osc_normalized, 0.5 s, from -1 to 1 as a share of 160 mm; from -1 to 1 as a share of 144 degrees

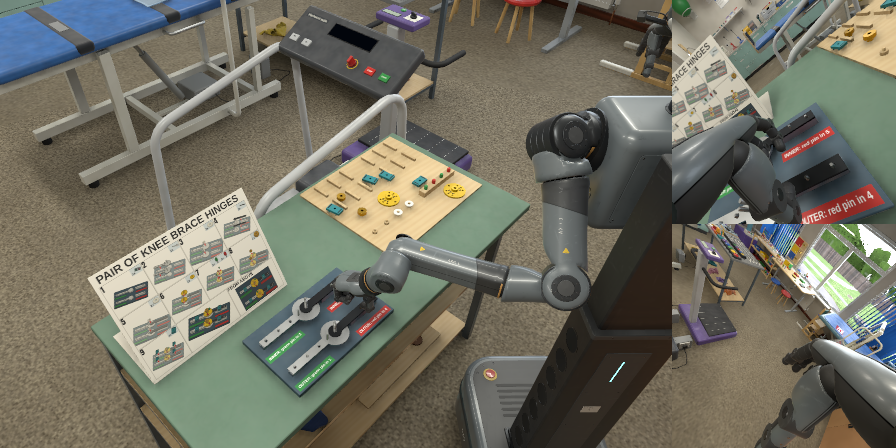R 471 -154 476, 0 -1 -100, 94 -34 0, 96, tips 17 -13 122, 29 106 123, 6 107 125, -18 107 121. L -5 626 73, -1 0 -100, -60 -80 1, 26, tips 17 -17 108, 27 -76 109, 6 -44 72, -13 -41 64. Base. Camera -823 680 1142, 72 -1 -70, -1 -100 0

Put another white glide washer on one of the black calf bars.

[0.000, 0.000, 0.000, 0.000, 0.000, 0.000, -1.00, 0.000, 0.000, 0.000, 0.000, 0.000, 0.000, 0.000, 0.000, 0.000, 0.000, 0.000, 0.000, 0.803, -0.305, -0.032, -0.001, -0.002, -0.150, 0.43, 0.000, 0.000, 0.000, 0.000, 0.000, 0.000, 0.000, 0.002, 0.007, 0.000, 0.000, 0.000, 0.000, 0.000, 0.000]
